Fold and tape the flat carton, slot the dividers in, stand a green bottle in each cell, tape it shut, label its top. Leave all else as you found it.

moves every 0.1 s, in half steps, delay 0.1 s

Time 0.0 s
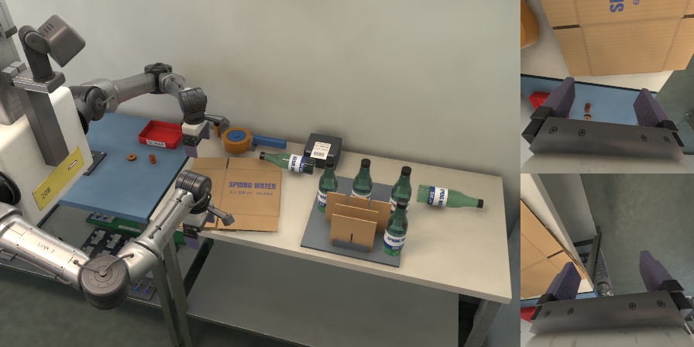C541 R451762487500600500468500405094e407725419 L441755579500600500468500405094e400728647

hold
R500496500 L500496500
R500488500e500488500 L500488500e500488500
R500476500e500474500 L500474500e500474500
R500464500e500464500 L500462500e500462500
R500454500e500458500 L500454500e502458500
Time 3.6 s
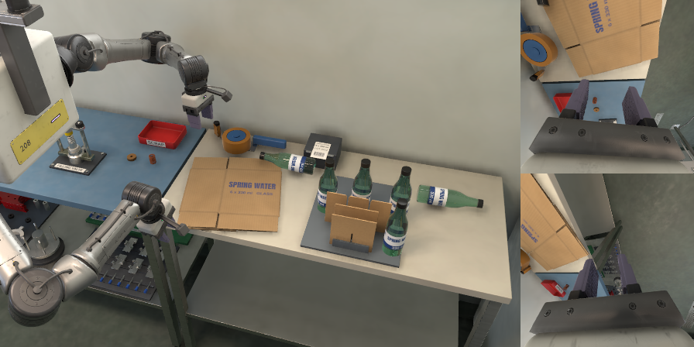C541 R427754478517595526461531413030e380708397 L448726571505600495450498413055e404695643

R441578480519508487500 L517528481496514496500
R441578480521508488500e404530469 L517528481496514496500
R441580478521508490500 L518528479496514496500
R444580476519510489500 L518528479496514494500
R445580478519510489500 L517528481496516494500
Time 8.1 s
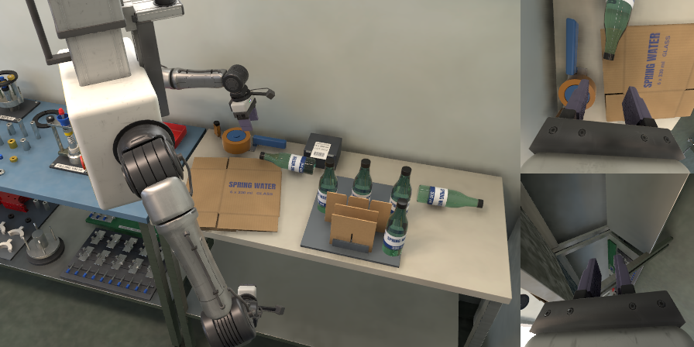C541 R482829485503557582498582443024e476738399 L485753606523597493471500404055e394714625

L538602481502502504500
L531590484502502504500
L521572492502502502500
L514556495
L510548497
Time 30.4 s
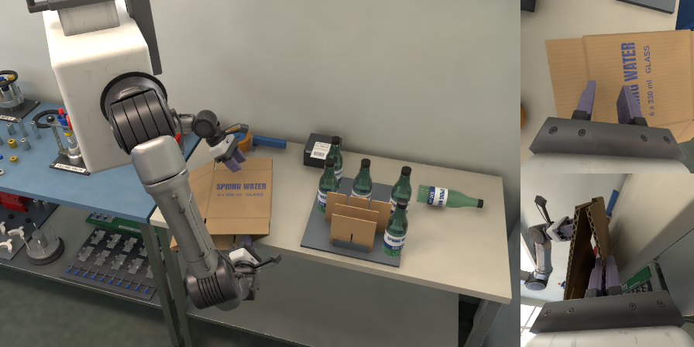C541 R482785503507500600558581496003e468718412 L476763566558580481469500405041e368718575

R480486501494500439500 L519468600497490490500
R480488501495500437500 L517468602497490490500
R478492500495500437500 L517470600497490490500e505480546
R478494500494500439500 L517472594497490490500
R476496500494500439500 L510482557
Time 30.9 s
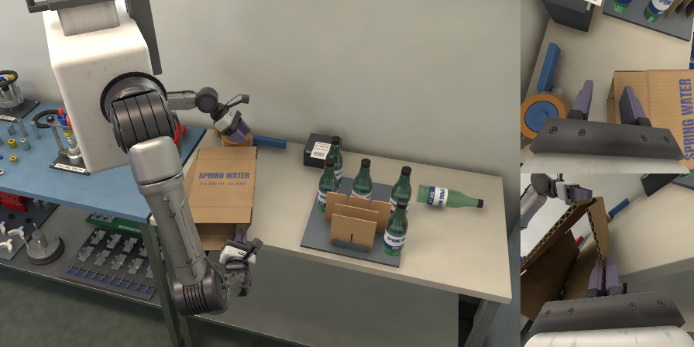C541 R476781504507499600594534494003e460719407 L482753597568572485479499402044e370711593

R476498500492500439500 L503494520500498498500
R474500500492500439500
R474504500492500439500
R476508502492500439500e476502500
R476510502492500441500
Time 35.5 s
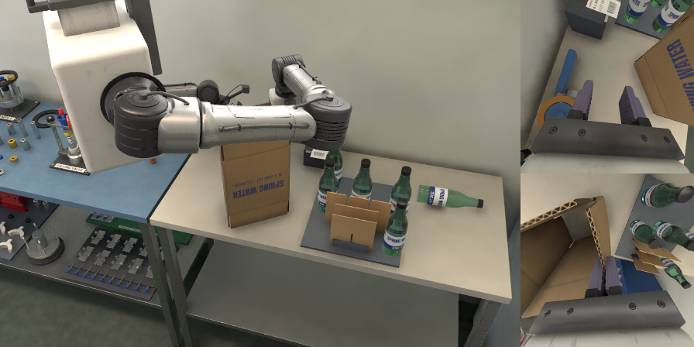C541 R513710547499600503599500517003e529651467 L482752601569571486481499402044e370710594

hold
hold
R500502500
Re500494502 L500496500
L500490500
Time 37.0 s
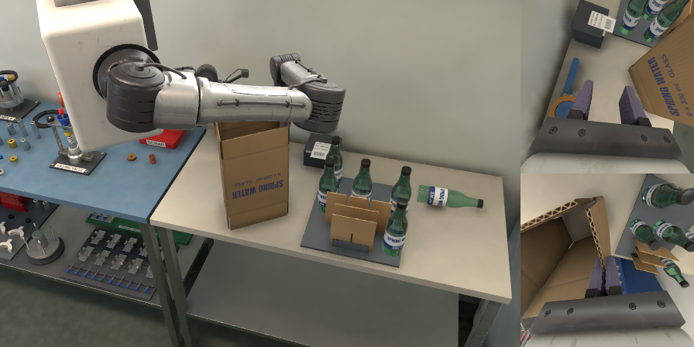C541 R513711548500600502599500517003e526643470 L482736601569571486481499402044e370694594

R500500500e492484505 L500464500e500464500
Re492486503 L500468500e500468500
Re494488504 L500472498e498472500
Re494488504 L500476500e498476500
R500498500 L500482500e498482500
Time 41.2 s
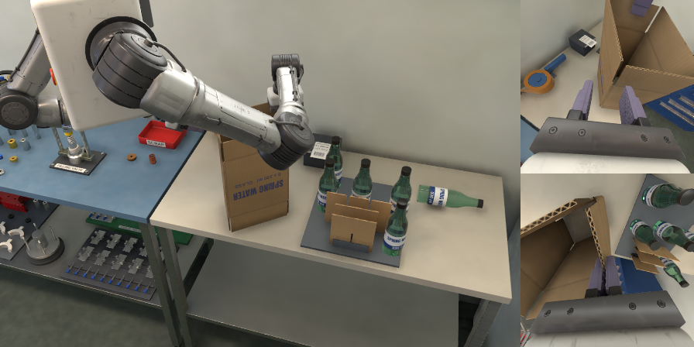C541 R512711548500600501599500517003e509664466 L454711553587547515517500402044e339671518

L544498507
L533502518e534526503
L522508528e523522516
L511510537e514520529
L507510543
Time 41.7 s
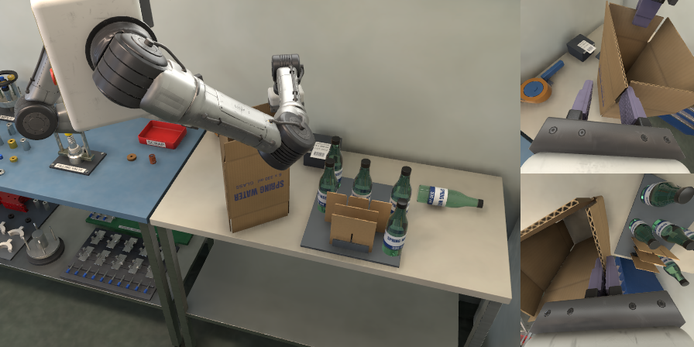C541 R513711548501600501599499515003e509664466 L464712556587547515517499401044e348679518

L507510539
L510510533
L512514523
L517520511
L520526505
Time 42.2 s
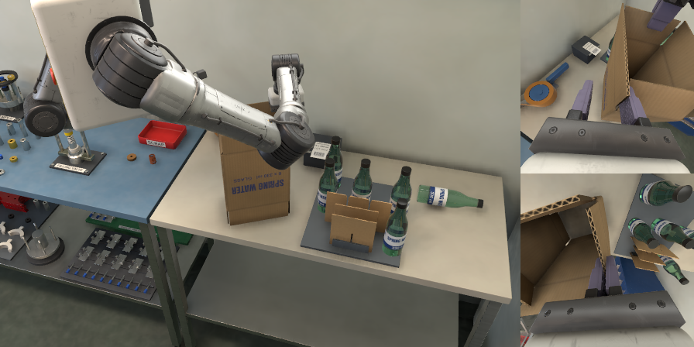C541 R513711548502600501599498514003e509664466 L465713565587547514517499401044e350683527

R494500500502494506540 L518528503
R492500501500494506540
R492500499500494504540
R488500499500494504540 L506512500
R486498497500494504540
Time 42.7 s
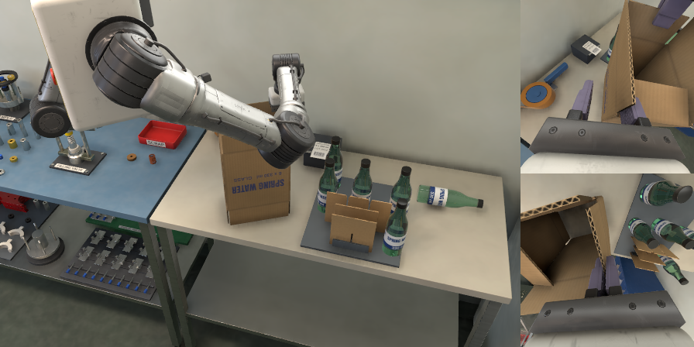C541 R513711548501600500599499515008e509664466 L468716565587547514517499401044e353685528

R488496495500496502540
R485494491500498502540
R473494490500500502540
R467496488500500502540
R459500487500500500540
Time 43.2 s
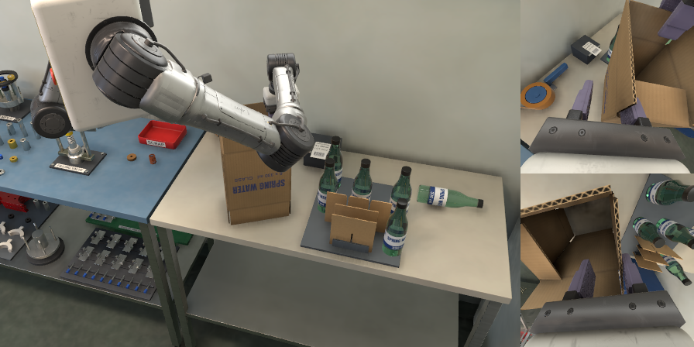C541 R509710546500600500599500517049e509665465 L469717565587546514517499401044e353685528

R453506488500500500536
R449514490
R447524490
R450536492
R454542493
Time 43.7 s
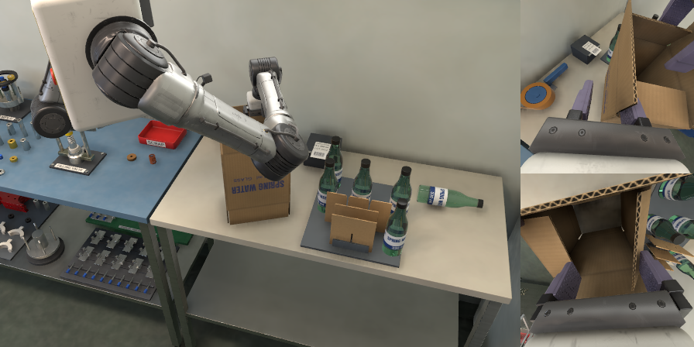C541 R497712543501600501599499517094e505670462 L469717565587546514517499401044e353685528

R462544493
R470540494
R482526497
hold
hold
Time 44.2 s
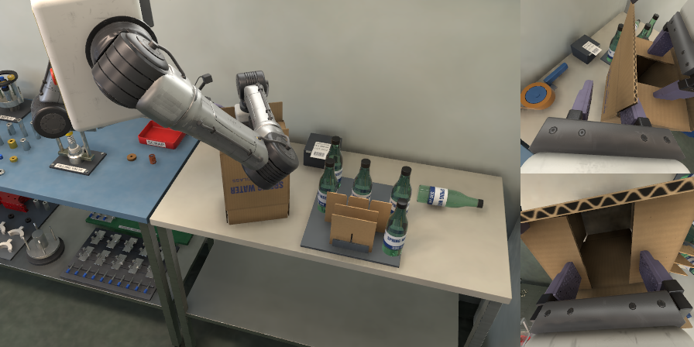C541 R489720542501600500599499517094e500674461 L469717565587547514517499401044e353685528

hold
hold
hold
L500460500
L500416500
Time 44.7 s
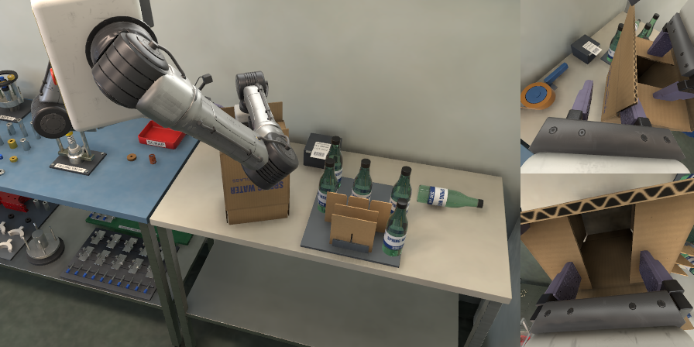C541 R489721542501600500599499517094e500675461 L469717565587547515517499401044e353685528

L500398500e512496469
L502406506e520504479
L515446537e530522522
L527496564e534532561
L521540548e516520551
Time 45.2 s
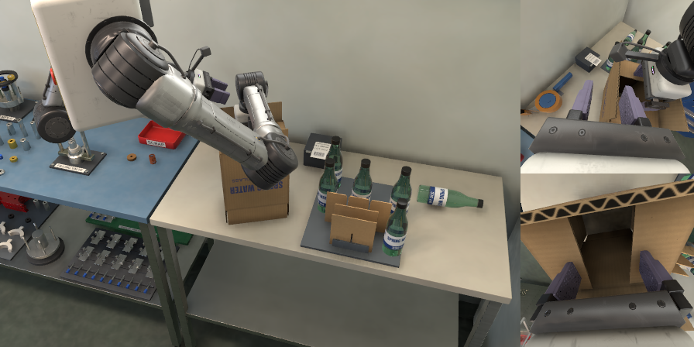C541 R488721542500600500599500517094e500675461 L471696571587547515517500402044e360689529

L507564511e497504520
L502544478500502500500e492496493
L503510462498504500500e498494478
L505500460490504499500e500494476
L505508464482502497500e499496484
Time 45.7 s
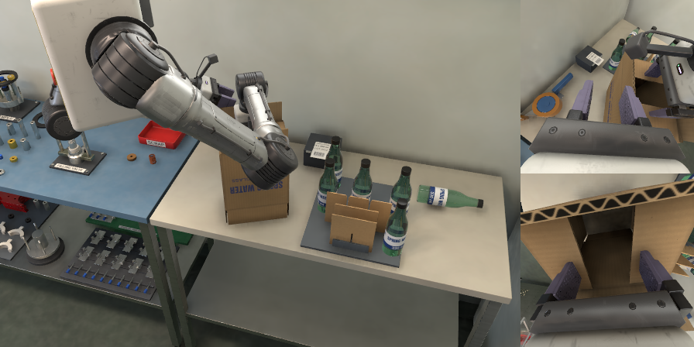C541 R488721542500600500599500517094e500675461 L474704570587547513515498401043e360688528

L505518466478500496500e497496490
L505524466476500496500e497498492
L504532468480500499500e498498494
L502538472486500501500e498500496
L502540474492500501500e498498494
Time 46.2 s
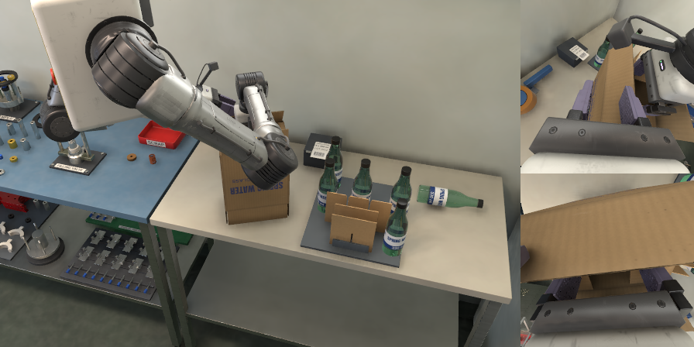C541 R488721542500600500599500517094e500675461 L475708562589545505515481403044e359688527

L502540476e501498492
L501536480e500498494
L499538480e500500496
Le502502496
hold
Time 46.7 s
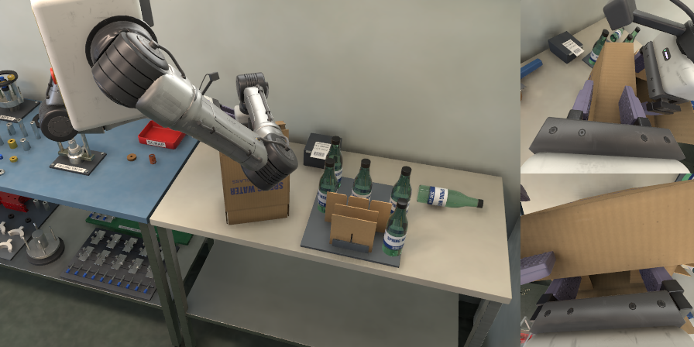C541 R488722541499600500599501516094e500675460 L476714558590543504515476404043e358687526

L497534486
hold
hold
hold
R500450506500496498460
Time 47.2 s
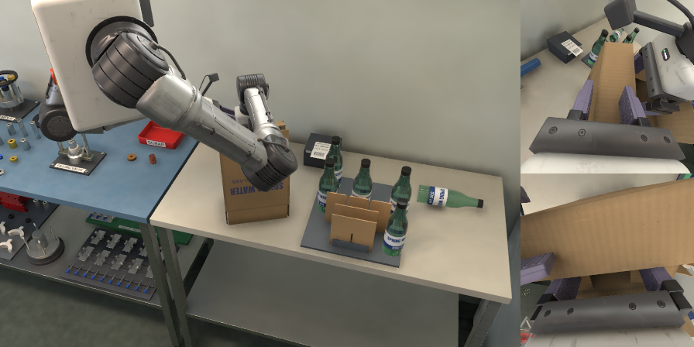C541 R488722541499600500599501515094e500675460 L476714558591542503515475404043e358687526

R500404506500496498460
R504388506502498498460
R514408495506500500460e534466499
R533442484520500503460e535476456
R552470476536500507460
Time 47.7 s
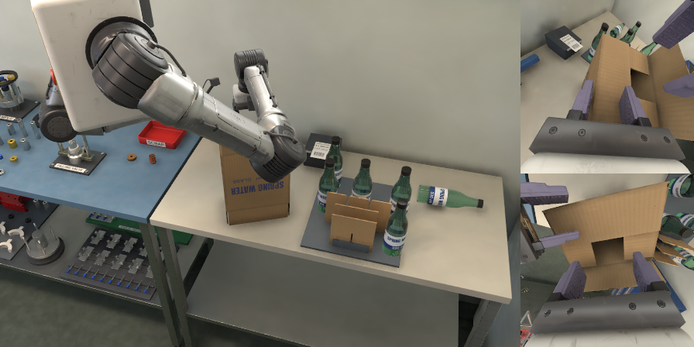C541 R489702541500600502599500517071e506670461 L476717557589545503515476404044e358687526

R561490468543502509460
R563496467546502507460
R558502470542500505460 L500506500
R550508476534500505465
R529520486520502503500
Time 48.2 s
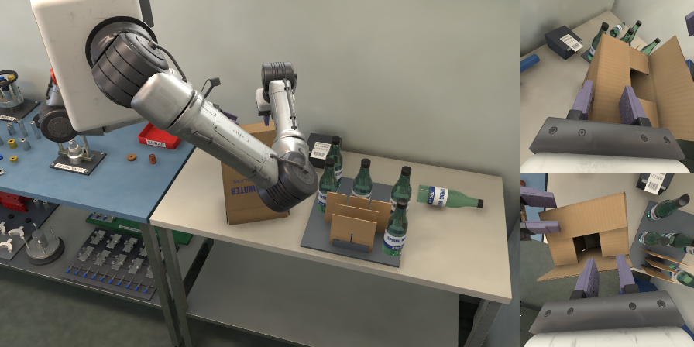C541 R505698534493592538599500517026e509670436 L476717556589545503515477404044e358687526

R510528499
R497522518
R493510536
R493508542
R493516542
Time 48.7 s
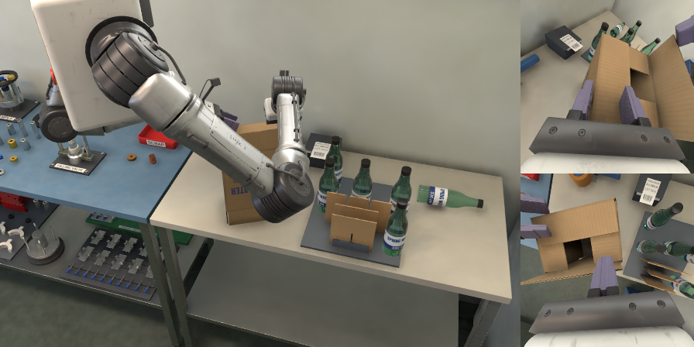C541 R508702536492588546599500516000e507672434 L476717557589545503515477404044e359687526

R493524538
R493530536
R496538530
R496542526
R497544518
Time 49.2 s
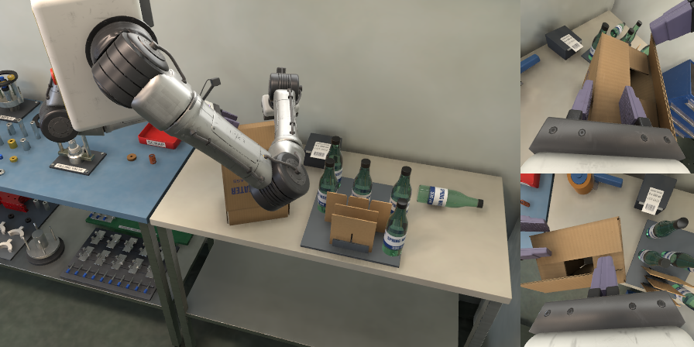C541 R507707546492588547599501516000e505674443 L476717557589545503515477404044e359687525

R499544512
R500544506
R500538504
R500524500
hold
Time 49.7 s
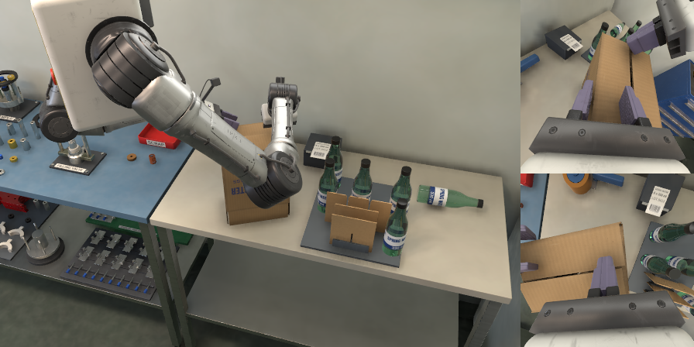C541 R506717550492588546599501516000e501676447 L476717556589545503515477404044e359687526

R500506498
hold
hold
L493490540502500500512
L490478579502502502500e497512562
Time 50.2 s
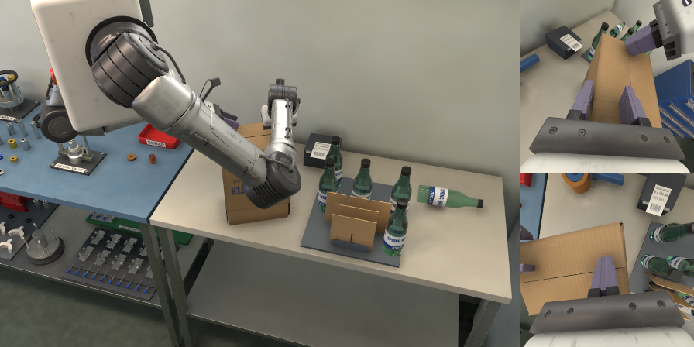C541 R506718550492588546599500516000e501677447 L476717557589545503515476404044e359687526

L501492596505506508500
L513518591507510517500
L519538592508512521500
L523546592510514521500
L523548590510514521500
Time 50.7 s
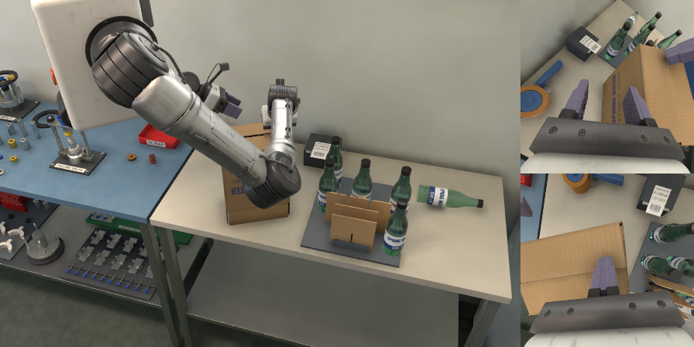C541 R506718550492588547599500516000e501677447 L478720582583556499509484402056e363692549

L523548590510512521500e547502594
L526548586510512521500e554500584
L526550580508514523500e558494583
L526554576510518531500e568488583
L529554572511522537500
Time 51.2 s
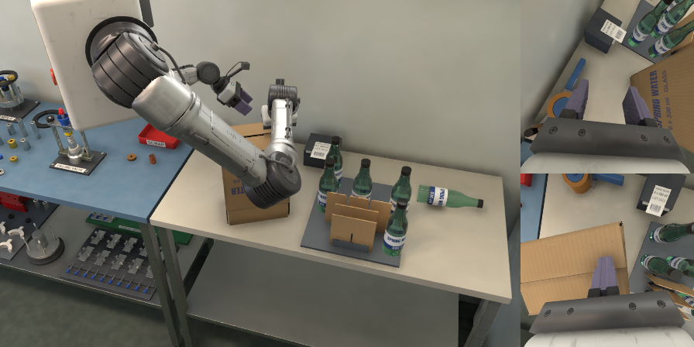C541 R506718550492588547599500516000e501677448 L485734606569572494498493400056e376692575

L531554566513524541500
L531556564515526545500
L532558561515528545500
L530552556513526543500
L517530535508514527500
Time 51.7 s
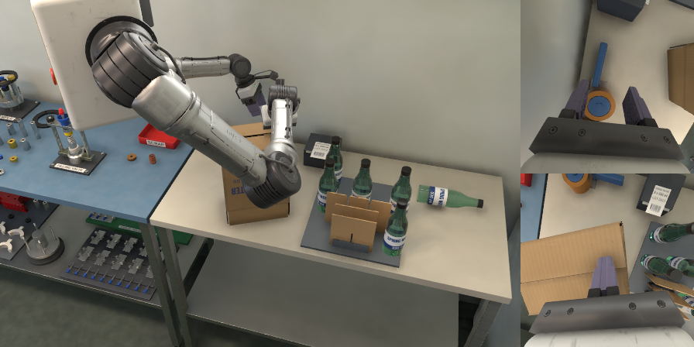C541 R506718550492588547599500516000e501677447 L493750625533594492474500403056e402686595

hold
L494504500500500502500
L498502498
hold
hold
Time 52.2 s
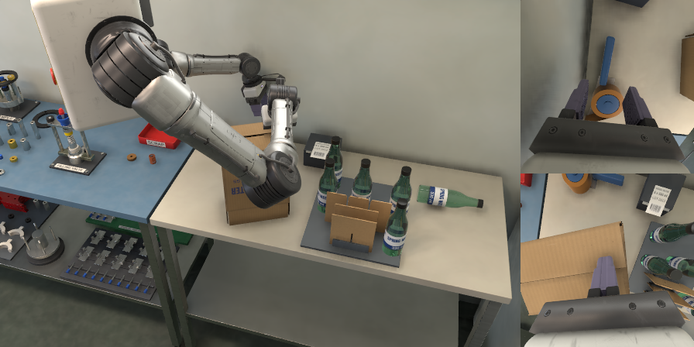C541 R506718550492588547599500516000e501677448 L495752628525596492471500404056e412683598

hold
L500502500
R500504498e502506498 L500508500e500510498
Re506512498 L500516500e500518498
Re508518499 L498522498e500524500
Re508522499 L500528500e500528502
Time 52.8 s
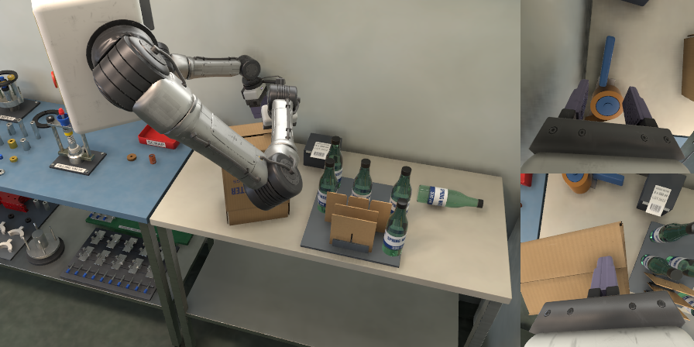C541 R506718550492588547599500516000e502678448 L495754628525596492471500404056e412685597

Re510528499 L500534500e500534500
Re510530499 L500536500e500538500
Re510530501 L498538500e498540500
Re512528501 L498538500e500540500
Re512526501 L500536500e500536500
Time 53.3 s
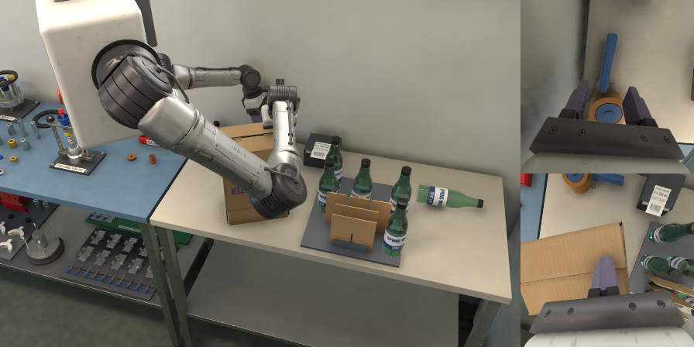C541 R506718550492588547599500516000e505685448 L495764628525596492471500404056e412694598

Re510526501 L500532500e500534500
R500506498e508522501 L500528500e500528500
Re506518500 L500522500e500522500
L500516500e500514500
hold
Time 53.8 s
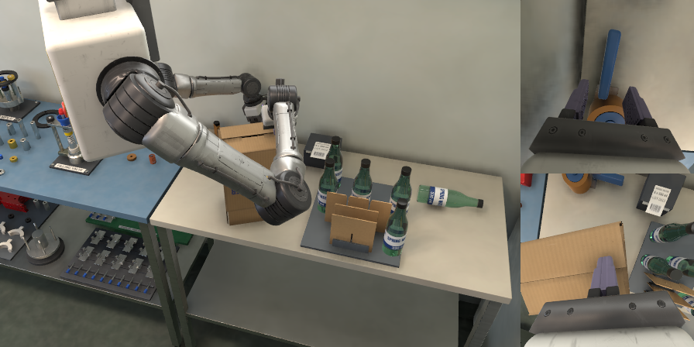C541 R506718550492588547599500516000e507691448 L495772628525596492471500404056e412703598

hold
hold
hold
L500536498500500502500
L500568498
L502568496
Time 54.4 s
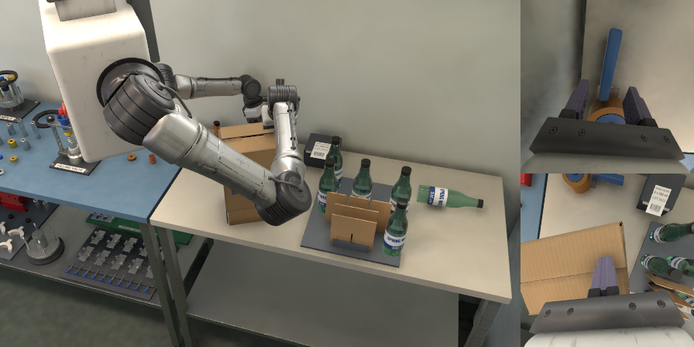C541 R506718550492588547599500516000e507691448 L495775628525597492471500404056e414704597

L500554500
L500546500
L500540500
L500524498
L498508500
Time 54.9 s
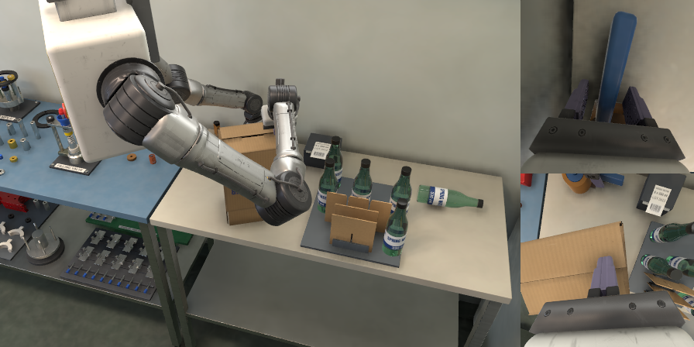C541 R506718550492588547599500516000e507691448 L495791627525597492471500404056e426702593

R498506498
L500500500500500500460
L500500500500500500460
L500500500500500500460
L500500500500500500460
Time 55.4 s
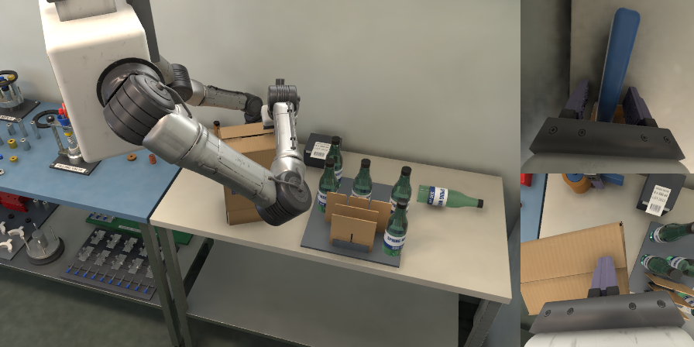C541 R506718550492588547599500516000e507691448 L495791628525597492471500404053e426702593

L500500500500500500460
L500502500500500500465
hold
L498500498
hold
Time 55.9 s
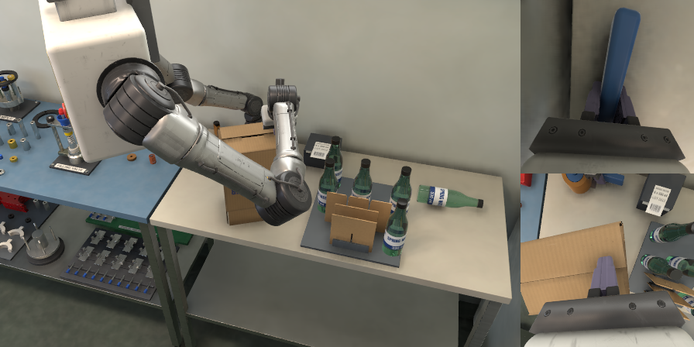C541 R506718550492588547599500516000e507691448 L495791628525597493471500404022e426702593

hold
hold
L498470496
L495438492498498496500
L485422481495494482500
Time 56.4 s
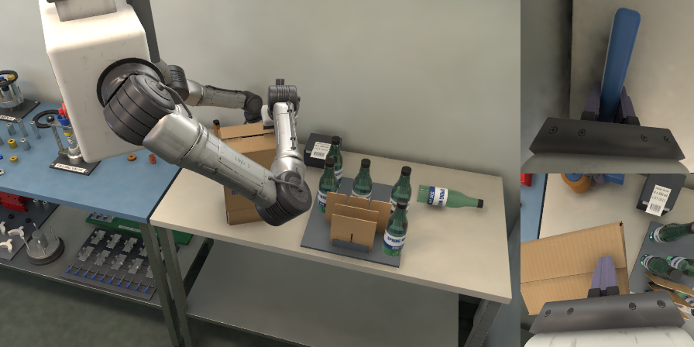C541 R506718550492588547599500516000e507691448 L495787627526596492471500404022e423703594

L479418464490490467500
L471416452487486461500
L472410450485484457500
L470408446485484455500
L468410445487484455500
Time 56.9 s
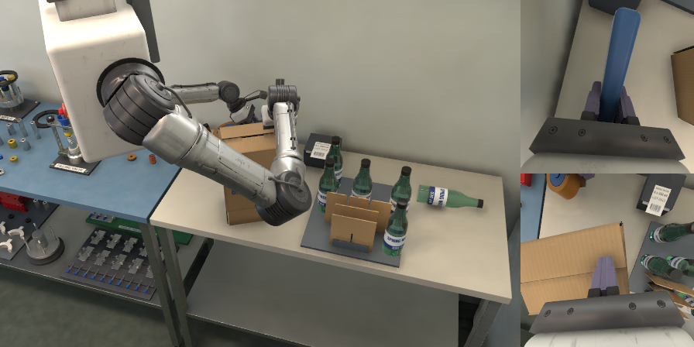C541 R506718550492588547599500516000e507691448 L489764616558581489483499401022e392709590

L462414441483496461500e411502457
L459418435478512468500e421490478
L455424428476524474500
L451428424474532478500
L448432420472538478500
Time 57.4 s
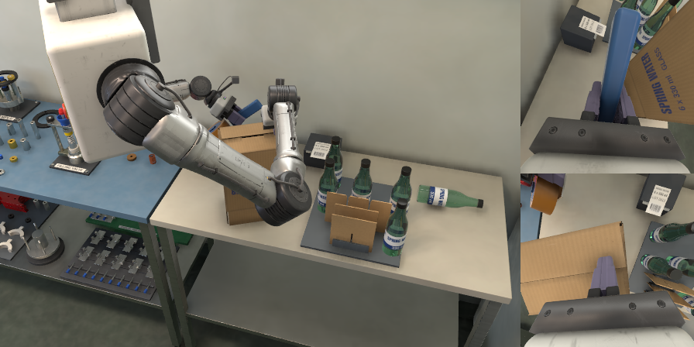C541 R506718550492588547599500516000e507691448 L476740595579552468472484405022e364706582

L446434420472540478500
L446434420473540480500
L444432420473540480500e469490486
L444432420473538480500e471492480
L442432419472538478500
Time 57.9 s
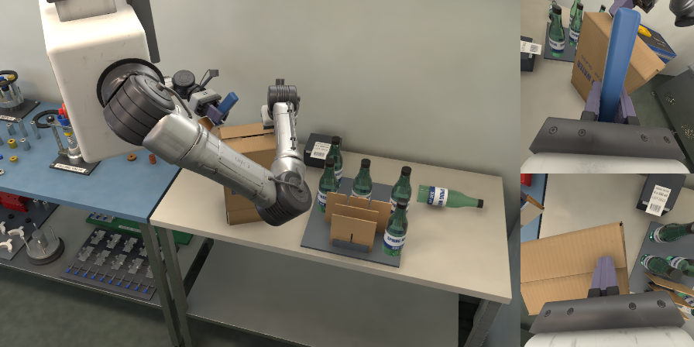C541 R506718550492588547599500516000e507691448 L463723576570527434440473425022e354703580

L442432421472540478500
L444432424473540480500
L451430424476538478500
L462426423478536472500
L476424424482532467500
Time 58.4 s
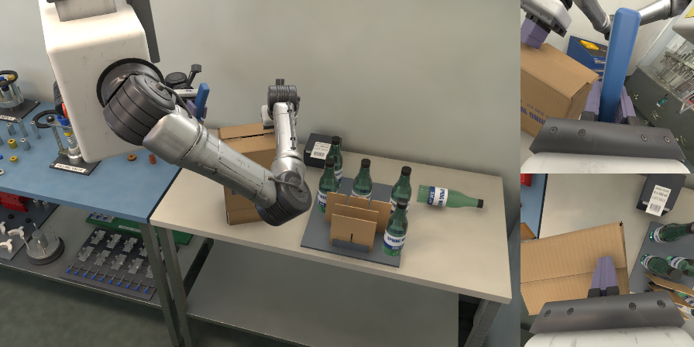C541 R506718550492588547599500516000e507691448 L449704554545495411413475457022e348701575

L488420425489528461500
L498418426491526457500
L503418428493524457500
L504442450494518471500
L501476480497508488500
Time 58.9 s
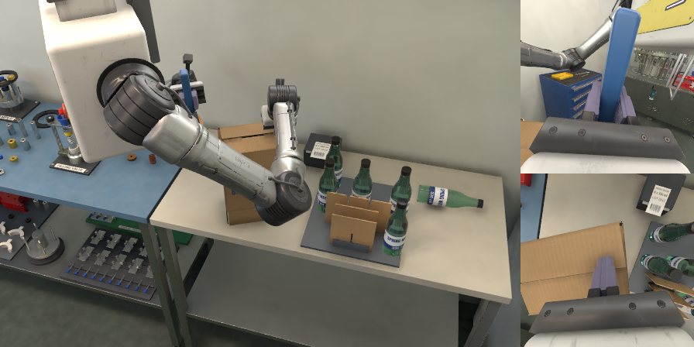C541 R506718550492588547599500516000e507691448 L447681534515475404402508482022e359709569

L500496498500502498500
hold
hold
R500508498 L512502501
R500510498 L526506504
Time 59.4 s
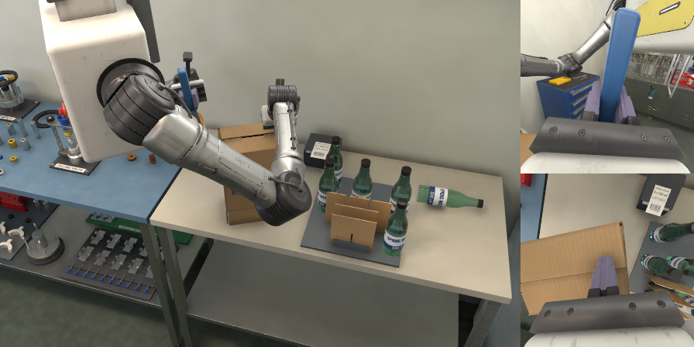C541 R506718550492588547599500516000e507691448 L447681533514475404402509483022e360709570

R500512498 L526506504
L512502501500498498500
L506486500
L508468501500498496500
R496510498 L514458503500498500500
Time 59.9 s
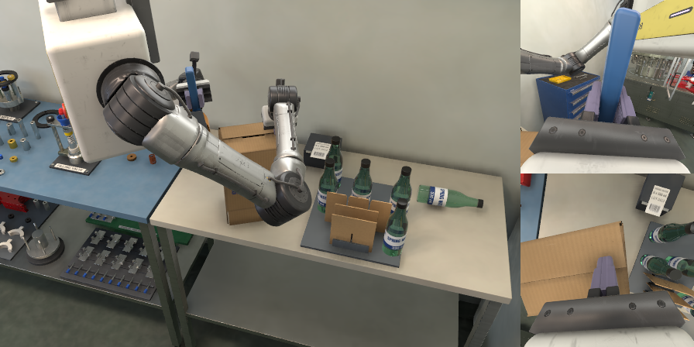C541 R506718550493588547599500516000e507691448 L451680534515475405402505483022e364710571

L520456503500498504500
L528456504497500508500
L534456505497500510500
L538464507497498512500
L540474507497498514500
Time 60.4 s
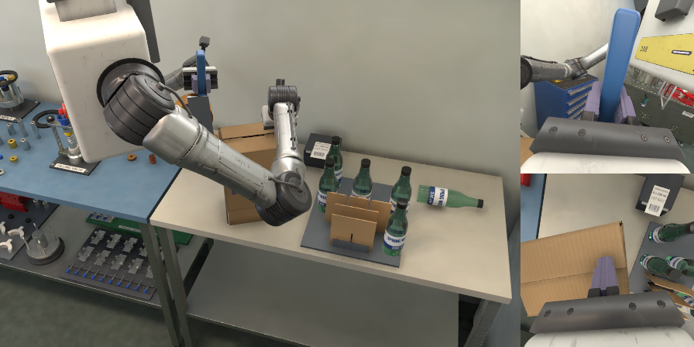C541 R507718550493588547599500516000e507691448 L458669535518475405402492483022e372711576

L544482507497498516500
L548490508497500518500
L561498511497500520500
L581502514496498522500
L593508515499498520500
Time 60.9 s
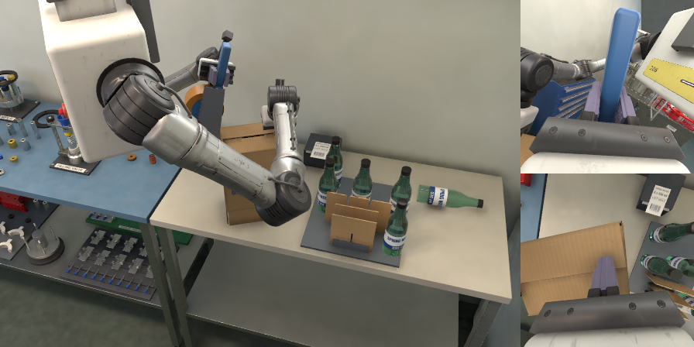C541 R506718550493588547599500516000e507691448 L472666538524475406406470484022e385712582

L593512517499498514500
L587514515497498518500
L579516512497498518500
R491496481510498501500 L554512508499500510500
R481478460524496504500 L522508504
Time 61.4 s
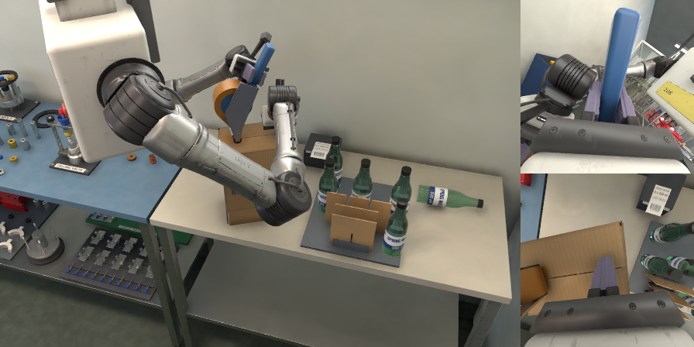C541 R506718550492588547599500516000e507691448 L495668542529477407413453484022e405711586

R470478442530496504500 L500506500500500498500
R469492436530498504500 L498504500
R474508450522500504500
R486518473
R497522492 L524510506500500504500
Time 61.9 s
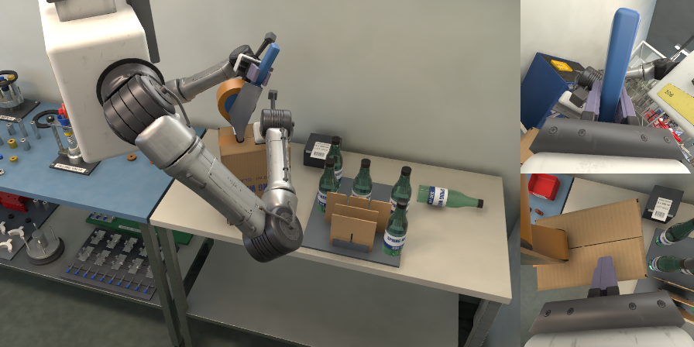C541 R499716536489574566598500518000e501696426 L496668542529478407413452485022e408710587

R498524498 L559518510497500514500
R498524498 L585524514497500520500
L595528515496500522500
L599532515496498522500
L601534516498498522500
